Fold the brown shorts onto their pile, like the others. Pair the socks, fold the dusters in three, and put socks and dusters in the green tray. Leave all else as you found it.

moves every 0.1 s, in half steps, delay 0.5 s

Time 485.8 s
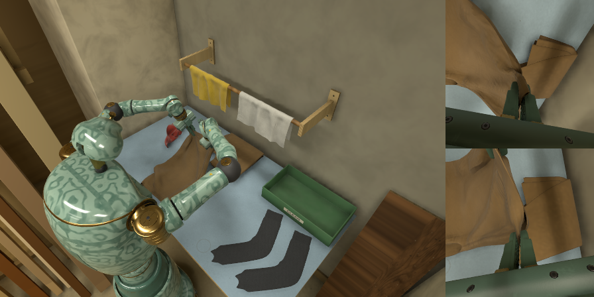C545 R478739501501591542568469567005e499682408 L455739523542591500568468566006e360693515

R502482503503500495500 L502482503
L500492500
hold
hold
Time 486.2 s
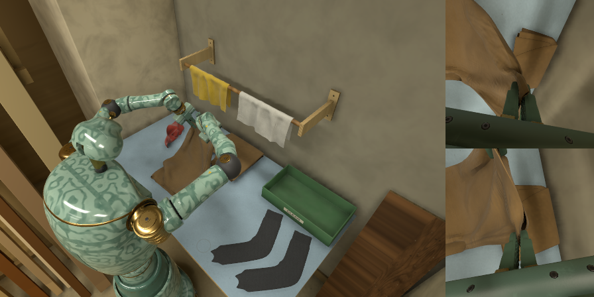C545 R480726503510585551564455562005e498674406 L458726526551586509564455562006e358689515

hold
hold
hold
hold
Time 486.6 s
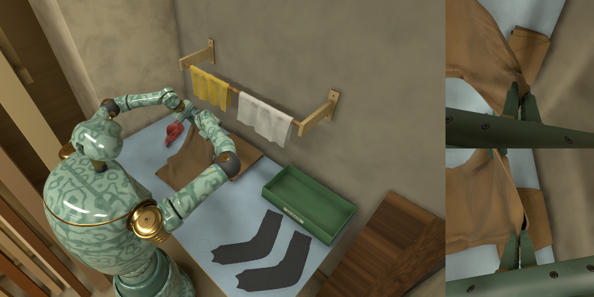C545 R481724504512584552563453562005e498673406 L458724526553584510563453562006e358688515

R491486489 L490486490
R479472481 L479474481
R468456469502500499500 L468458469502500499500
R462450462 L460450463502500499500
R459446458502500499500 L459442461502500499500
R459444461 L460444460502500499500
